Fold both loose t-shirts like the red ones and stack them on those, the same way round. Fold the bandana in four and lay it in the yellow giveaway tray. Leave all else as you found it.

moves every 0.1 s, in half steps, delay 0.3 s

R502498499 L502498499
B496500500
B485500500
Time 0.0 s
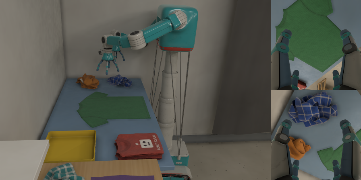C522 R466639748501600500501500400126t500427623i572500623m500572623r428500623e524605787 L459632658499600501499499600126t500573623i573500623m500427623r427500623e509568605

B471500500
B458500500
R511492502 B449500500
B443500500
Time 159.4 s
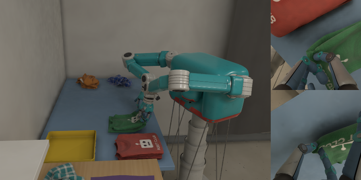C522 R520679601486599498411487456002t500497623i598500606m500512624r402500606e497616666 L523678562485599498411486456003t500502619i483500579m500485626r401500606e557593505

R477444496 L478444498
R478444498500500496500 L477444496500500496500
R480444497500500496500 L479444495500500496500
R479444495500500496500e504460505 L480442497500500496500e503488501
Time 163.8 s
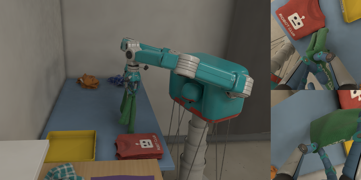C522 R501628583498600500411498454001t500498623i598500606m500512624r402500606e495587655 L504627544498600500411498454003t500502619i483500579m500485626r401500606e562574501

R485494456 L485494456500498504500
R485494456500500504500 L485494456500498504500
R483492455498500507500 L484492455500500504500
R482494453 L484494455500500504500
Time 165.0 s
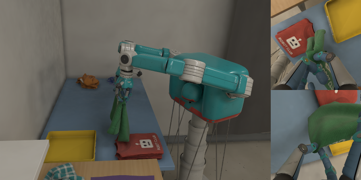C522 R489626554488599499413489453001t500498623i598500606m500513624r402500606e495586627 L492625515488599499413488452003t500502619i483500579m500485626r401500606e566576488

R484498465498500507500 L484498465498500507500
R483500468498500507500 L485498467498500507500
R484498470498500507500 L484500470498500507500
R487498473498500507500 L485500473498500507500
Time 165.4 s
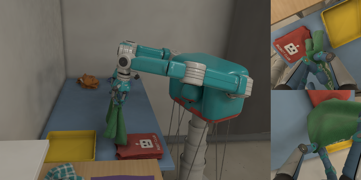C522 R484626544483598498413484453001t500498623i598500606m500513624r402500606e497585616 L488625506482598498414484452003t500502619i483500579m500485626r401500606e566578486

R489498476498500507500 L489498476
R490500480500500504500 L492498479500500504500
R492500484500500504500 L492498486500500504500
R496498491 L496498491
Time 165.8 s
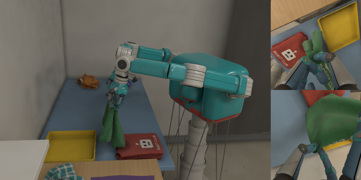C522 R480627539478598498414480453001t500498623i598500606m500513624r402500606e499585612 L484626500478598498414480452003t500502619i483500579m500485626r401500606e566579485

R501496497
hold
hold
hold
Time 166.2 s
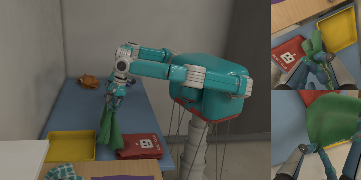C522 R478627536476597498415478453001t500498622i598500606m500513625r402500606e501585608 L483626497476597498415478452003t500502619i483500579m500485626r401500606e566580484

hold
hold
hold
hold
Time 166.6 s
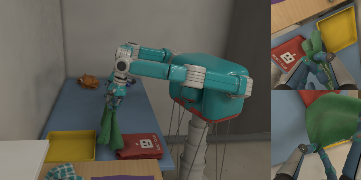C522 R479627536476597497415478453001t500498622i598500606m500513625r402500606e501585608 L483626497476597497415478452003t500502619i483500579m500485626r401500606e566580484

hold
hold
hold
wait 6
R502492499 L501492502
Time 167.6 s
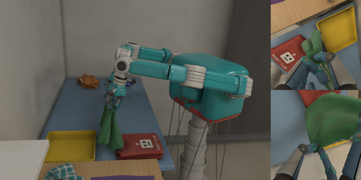C522 R479627536476597498415478453001t500498622i598500606m500513625r402500606e501585608 L483626497476597497415478452003t500502619i483500579m500485626r401500606e566580484

R502486499 L500486500
R502482499 L500480500
R502480499 L502478499499500503500
R502476499 L502476499
R502476499501500502500 L501476497
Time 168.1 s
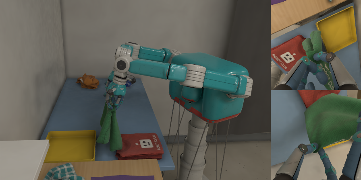C522 R479625535476597498415478453001t500498622i598500606m500513625r402500606e501584608 L482624497476597498415478452003t500502619i483500579m500485626r401500606e566579485

R501476497 L500476500501502502500
R501478497499500503500 L500478500
R502482499 L501480497
R503484501 L500484500
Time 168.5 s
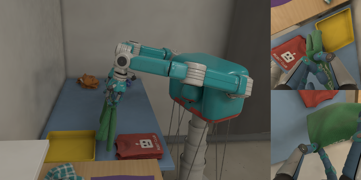C522 R478621535475597498415477453001t500498622i598500606m500513625r402500606e502582606 L482620497475597497415477453003t500502619i483500579m500485626r401500606e566577486

L501490502498500501500
hold
hold
hold
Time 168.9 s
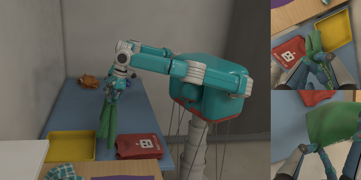C522 R478618534475597497415476453001t500498622i598500606m500513625r402500606e503581606 L482617496474597497415476453003t500502619i483500579m500485626r401500606e566576486

hold
hold
hold
hold
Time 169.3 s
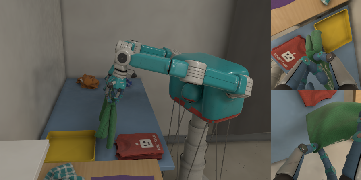C522 R478618534475597497415476453001t500498622i598500606m500513625r402500606e503581606 L482617496474597497415476453003t500502619i483500579m500485626r401500606e566576486

hold
hold
hold
hold
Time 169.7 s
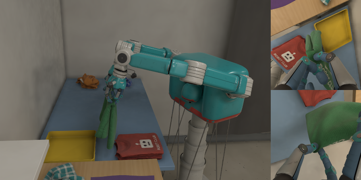C522 R478618534475597497415476453001t500498622i598500606m500513625r402500606e503581606 L482617496474597497415476453003t500502619i483500579m500485626r401500606e566576486

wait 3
R507504497 L508504499
R515510494 L516510496
R521516494 L521516494501500497500
R526520494501498497500 L523520493
R527524498 L527524498
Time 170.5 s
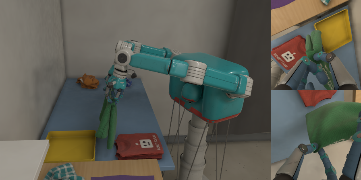C522 R479619534475597497415476453001t500498622i598500606m500513625r402500606e503582606 L483618496474597497415476453003t500502619i483500579m500485626r401500606e567576484

R530524499 L532524498501500497500
R534526504499500498500e493510505 L535526501
R536528505e494508507 L536528505
R539528506 L539530506499500498500
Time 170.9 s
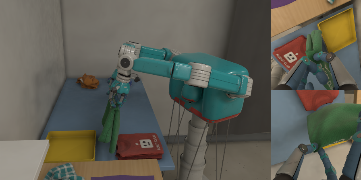C522 R484624533476597498415478452001t500498622i598500606m500513625r402500606e502584605 L487623495475597497415477453003t500502619i483500579m500485626r401500606e570577479

R542530507499500498500 L542530507
R542532507 L542530507501500497500
R542532507501500497500 L542532507
R542532507 L542532507
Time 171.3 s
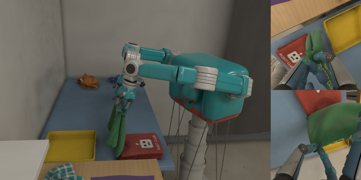C522 R492631534477597497415478452001t500498622i598500606m500513625r402500606e501587607 L496630495477597497414479453003t500502619i483500579m500485626r401500606e576578470

R542532507 L542532507
R539530506 L540530508
R537530507499500498500 L537528507501500497500
R535526508 L534526506
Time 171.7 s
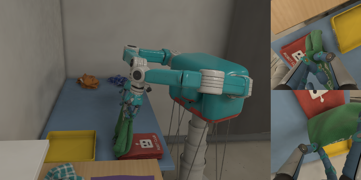C522 R500638535478598498415480452001t500498622i598500606m500513625r402500606e500590607 L503637497478597498414479453003t500502619i483500579m500485626r401500606e579579466

R533524507 L532526505
R530522505 L530522505
R526520505 L528520506
R524516506 L524516506
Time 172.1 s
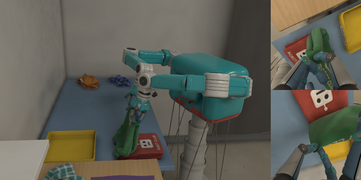C522 R508646536479598497414480452001t500498622i598500606m500513625r402500606e499594607 L512645498479598498414481453003t500502619i483500579m500485626r401500606e584581461

R519512505 L519512505
R512506504 L511506502
hold
hold
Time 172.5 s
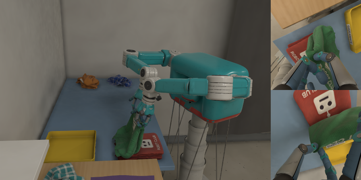C522 R513650537479598497414480452001t500498622i598500606m500513625r402500606e500596606 L517649499479598498414481453003t500502619i483500579m500485626r401500606e586581459

hold
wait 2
R507504502e501494497 L508502503
R516510502501502497500e502498495 L514510503
R523514504e502510495 L520516503e507498495
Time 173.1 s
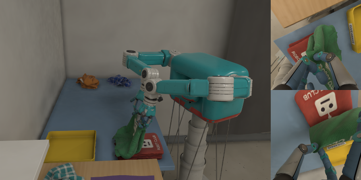C522 R515651537479598497414480452001t500498622i598500606m500513625r402500606e500597606 L518650499479598498414481453003t500502619i483500579m500485626r401500606e586582459

R524520506 L525520503499500498500
R526522505 L526520505
R528528506 L528528506
R529528504 L530530505499500498500
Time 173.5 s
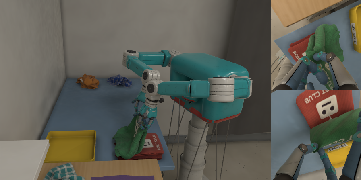C522 R518654538480598498414481453001t500498622i598500606m500513625r402500606e500598605 L521653500479598498414481452003t500502619i483500579m500486626r401500606e587582458

R532530505499500498500 L532532505
R533534507 L532532505
R530536505501500497500 L532534505
R530536505 L532536505499500498500
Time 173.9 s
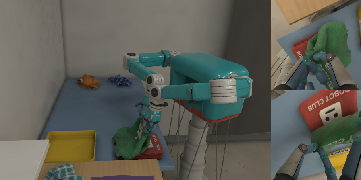C522 R523660539480598498414481453001t500498622i598500606m500513625r402500606e501601604 L526659500480598498414482453003t500502619i483500579m500486626r401500606e588584457

R530536505 L530536505
R530536505499500498500 L528538506499500498500
R527536504 L527536504501500497500
R525534503499500498500 L525534503
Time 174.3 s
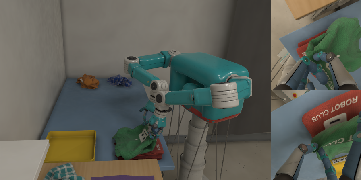C522 R529668540482598498413483453001t500498622i598500606m500513625r402500606e502606602 L533667501481598497414482453003t500502619i483500579m500486626r401500606e589587455

R523532504 L523532504
R519530504 L519530504
R516528502 L516526502e496510501
R514522503 L514522503e496508501
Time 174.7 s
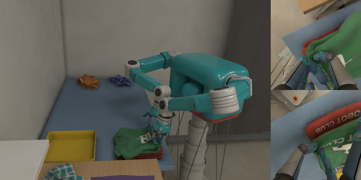C522 R536677540483599498413484453001t500498622i598500606m500513625r402500606e504613600 L539676502483598498413484453003t500502619i483500579m500486626r401500606e590593453

R510516503 L510518503
R507510502 L507510502
hold
L502502499m500505499
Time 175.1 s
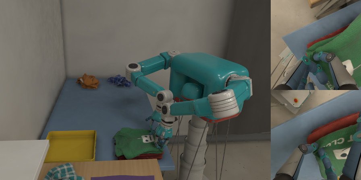C522 R539683541483598498413484453001t500498622i598500606m500513625r402500606e505616599 L542682503483598498413484453003t500502619i483500579m500486626r401500606e589596453

Lm500506499
Lm500507499
Lm500507498
hold
R501502502 Lm500507498
hold
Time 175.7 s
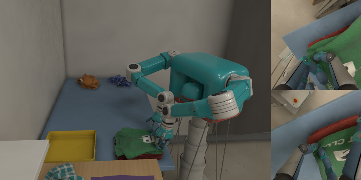C522 R539684541482598498413483453001t500499622i598500606m500513624r402500606e505617598 L543683503483598498413484453002t500503620i483500579m500488627r401500606e589596453

hold
Lm500507498
Lm500508498
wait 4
Lt500503500m500492501
Lm500493500
hold
Lm500493500
Lm500493500
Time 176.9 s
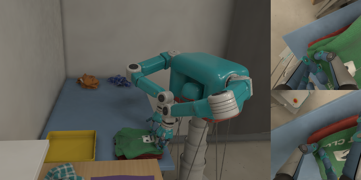C522 R539684541482598498413483453001t500499622i598500606m500513624r402500606e505617598 L542683503483598498413484453004t500505620i483500579m500488627r401500606e589596453

Lm500493500
Lm500493500
Lm500493500
Lm500491500
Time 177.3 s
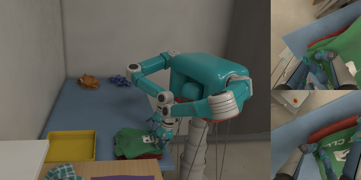C522 R539684541482598498413483453001t500499622i598500606m500513624r402500606e505617598 L542683503483598498414484453009t500506619i483500579m500483626r401500606e589596453

Lm500488502
Lm500484503
Lm500484503
Lm500488502
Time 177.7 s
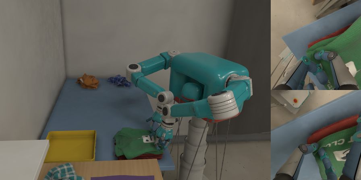C522 R539684541483598498413483453001t500499622i598500606m500513624r402500606e505617598 L542683503483598498413484453015t500506619i483500579m500477625r401500606e589596453

Lm500500498
Rt500499498m500497499 Lm500501498
Rt500492499
Rt500491499 Lm500502498
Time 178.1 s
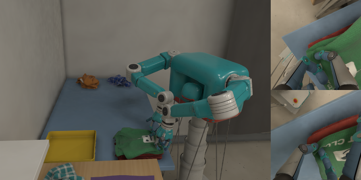C522 R539684541482598498413483453001t500499622i598500606m500513624r402500606e505617598 L542683503483598498414484452029t500505619i483500579m500463628r401500606e589596453

Rt500491499 Lm500503498
Rt500487500 Lm500503498
Rt500485501
Rt500483502 Lm500501499
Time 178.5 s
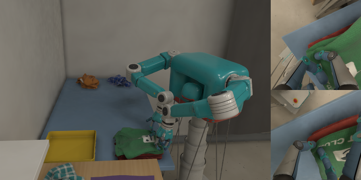C522 R539684541483598498413483453009t500489621i598500606m500511624r402500606e505617598 L542683503483598498414484453025t500505619i483500579m500467625r401500606e589596453

hold
R501502502502500499500
Rt500498500
hold
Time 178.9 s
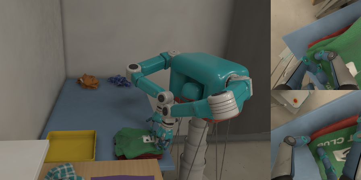C522 R539684541483598498413484453027t500470623i598500606m500511623r402500606e505617598 L542683503483598498414484453023t500505619i483500579m500469623r401500606e589596453

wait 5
R506490504501500497500 L502492499499500498500
R508478505 L504484499
R507468506500500496500 L504476500499500498500
R507462506500500496500e491478505 L504472500501500497500
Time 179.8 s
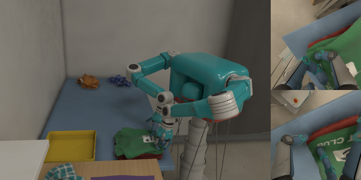C522 R539684541483598498413484453028t500469623i598500606m500510623r402500606e505617598 L542683503483599498413484453023t500505619i483500579m500469623r401500606e589596453

R504462509502500495500e490478508 L506470500500500496500
R501464513502500495500e488480513 L508470499500502496500
R496464519500500494500 L510468498500500496500
R492464524500500494500 L513468495502500493500
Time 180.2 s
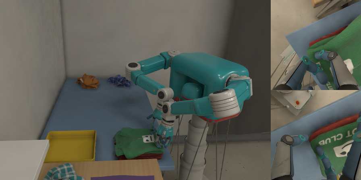C522 R540677542486599499413487453028t500469623i598500606m500510623r402500606e504613600 L543679502485599498413486452024t500506620i483500579m500469623r401500606e591592453

R490464530502500493500 L512466493502500493500
R486466536502500493500 L513466489500500494500
R482470541502500493500 L516468485500500494500
R479474545502500493500 L518470485502500493500
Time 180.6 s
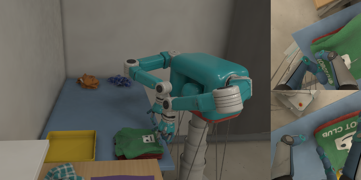C522 R539670546491600499412491453028t500469623i598500606m500510623r402500606e500609605 L545672501489599499412490453024t500506620i483500579m500469623r401500606e593588452

R477476545 L519474482502500493500
R475480546500500496500 L517476483502500493500
R474484544500500496500 L515478483502500493500
R474488542500500496500 L515480483500500494500
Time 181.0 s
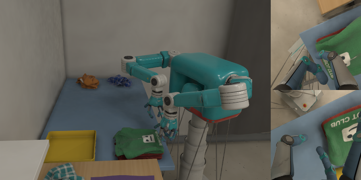C522 R535664555496600500412497453028t500468623i598500606m500510623r402500606e495607616 L549666498494600499412494453024t500506620i483500579m500469623r401500606e598584450

R477492539500500496500 L513484484500500496500
R482494531501500497500 L512486487500500496500e514488497
R489496517
L504496499
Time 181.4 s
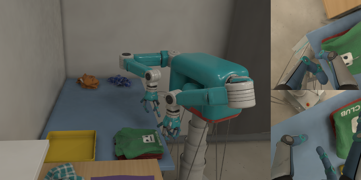C522 R530662564499600500412499453028t500468623i598500606m500510623r402500606e493606626 L552662495498600500412498453024t500506620i483500579m500469623r401500606e602583449

hold
hold
Lt500507500i501500507m500501500r503500502
Lt500512501i505500511r514500511
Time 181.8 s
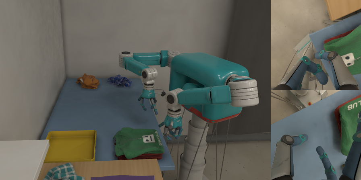C522 R527661568500600500412500453028t500468623i598500606m500510623r402500606e492605631 L553661493500600500412500453024t500506620i483500579m500469623r401500606e603581448

Lt500512501i506500512r514500511
Lt500512500i507500512m500501500r515500510
Lt500508499i508500511r515500509
Lt500507501i508500511r516500508
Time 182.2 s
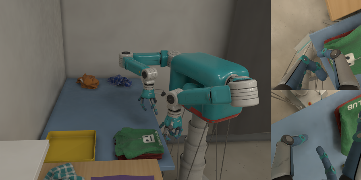C522 R527661568500600500412500453028t500468623i598500606m500510623r402500606e492605631 L553661493500600500412500453034t500517621i486500589m500470623r411500614e603581448

Lt500507503i509500511r516500507
Li510500510r517500506
Li511500510r517500504
Li512500509r517500503
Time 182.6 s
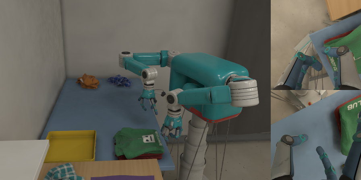C522 R527661568500600500412500453028t500468623i598500606m500510623r402500606e492605631 L553661493500600500412500453043t500526622i495500602m500470623r429500624e603581448

Lt500501500i512500508r517500502
Li513500507r517500501
Rt500502500i497500503m500507500 Li514500507r517500500
Ri487500510 Li514500506r517500499
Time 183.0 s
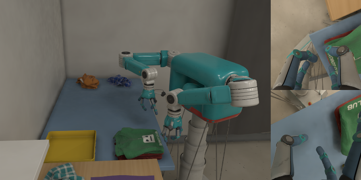C522 R527661568500600500412500453028t500468623i598500606m500510623r402500606e492605631 L553661493500600500412500453046t500529623i508500613m500470623r449500628e603581448

Ri486500511m500507500 Li515500505r517500498
Ri485500510m500507499 Li515500504r516500497
Ri485500509m500507499 Li516500503r516500496
Ri484500508m500508500 Li516500502r516500495
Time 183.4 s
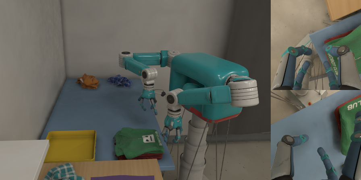C522 R527661568500600500412500453032t500470623i589500614m500516623r402500606e492605631 L553661493500600500412500453046t500530623i524500621m500470623r469500628e603581448

Ri484500507m500510501 Li516500501r515500494
Ri483500506 Li516500500r515500493
Ri483500505 Li516500499r514500492
Ri483500503 Li516500498r513500491
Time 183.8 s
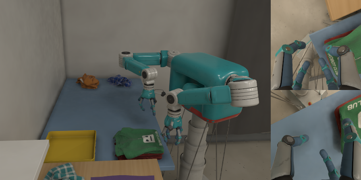C522 R527661568500600500412500453041t500470623i571500624m500525623r402500606e492605631 L553661493500600500412500453046t500530623i543500624m500470623r487500622e603581448

Ri483500502 Li516500497r513500490
Ri483500501 Li516500496r512500490
Ri483500500 Li516500495r511500489
Ri483500499 L500498500i516500494r510500489
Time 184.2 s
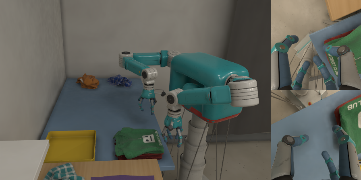C522 R527661568500600500412500453045t500470623i551500629m500529623r402500606e492605631 L553661493500600500412500453046t500530623i562500623m500470623r504500612e603581448

R498496501497496499500i483500498 L497498497501506502500i515500493r507500490
R496498500497492499500i484500497 L492496497503512501500i512500494r505500492
R493498498497490499500i484500496 L490496495504514500500i510500495r502500494
R493498498496490501500i484500495 L487498494504516500500i507500496r501500494
